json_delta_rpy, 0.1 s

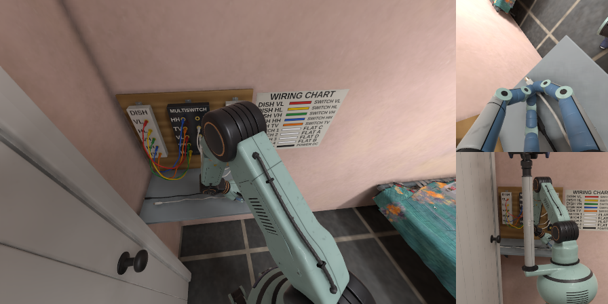R 390 -79 860, -4 -69 -72, 6 72 -70, 0, tips 0 -1 143, 9 4 146, -10 4 145. Base. Head -25 43. Camera 47 175 1544, 66 -31 -69, -42 -91 0

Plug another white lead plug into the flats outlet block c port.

{"arm": {"position": {"x": 0.0, "y": 0.0, "z": 1.0}, "grip": 0.10, "thumb": {"thumb_x": 0.0, "thumb_y": -13.0, "thumb_z": 9.0}, "index": {"index_x": 13.0, "index_y": 8.0, "index_z": 14.0}, "middle": {"middle_x": -13.0, "middle_y": 8.0, "middle_z": 13.0}}}
